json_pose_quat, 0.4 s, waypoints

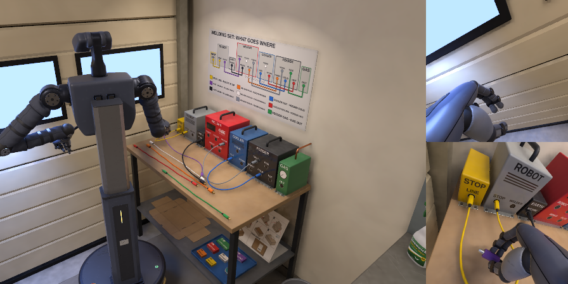R 501 -446 896, 14 6 -99, -19 -98 -8, 10, tips 15 34 124, 23 59 125, 6 60 125, -10 42 56, -22 41 51. L 290 201 985, 16 -11 -98, -86 -50 -9, 23, tips 15 -27 125, 24 -66 126, 7 -66 125, -10 -40 66, -22 -40 59. Base. Camera -1673 206 1938, 81 -39 -44, -42 -91 3
{"right": {"position": [0.501, -0.446, 0.896], "rotation": [0.036, -0.992, 0.097, -0.066], "gripper": 0.010, "thumb": [0.015, 0.034, 0.124], "index": [0.023, 0.059, 0.125], "middle": [0.006, 0.060, 0.125], "ring": [-0.010, 0.042, 0.056], "little": [-0.022, 0.041, 0.051]}, "left": {"position": [0.290, 0.201, 0.985], "rotation": [0.007, 0.860, -0.501, 0.098], "gripper": 0.023, "thumb": [0.015, -0.027, 0.125], "index": [0.024, -0.066, 0.126], "middle": [0.007, -0.066, 0.125], "ring": [-0.010, -0.040, 0.066], "little": [-0.022, -0.040, 0.059]}, "base": [0.000, 0.000, 0.000]}

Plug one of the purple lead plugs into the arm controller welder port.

{"right": {"position": [0.489, -0.473, 0.911], "rotation": [0.084, -0.946, 0.300, -0.088], "gripper": 0.000, "thumb": [0.017, 0.053, 0.118], "index": [0.021, 0.049, 0.121], "middle": [0.005, 0.052, 0.121], "ring": [-0.010, 0.043, 0.056]}, "left": {"position": [0.289, 0.201, 0.986], "gripper": 0.024, "thumb": [0.015, -0.028, 0.125], "little": [-0.022, -0.040, 0.060]}}
